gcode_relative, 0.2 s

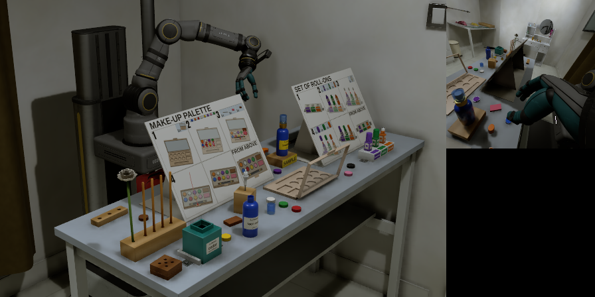R 373 247 217, 52 -6 -85, -11 -99 1, 33, tips 12 16 104, 18 62 105, 4 63 105. Base. Camera 1599 -1311 739, -62 71 -34, 75 66 0

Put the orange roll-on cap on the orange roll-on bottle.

G91 G1 X10.8 Y-1.3 Z-25.4 A0.1 B2.2 C-1.0 S33.2
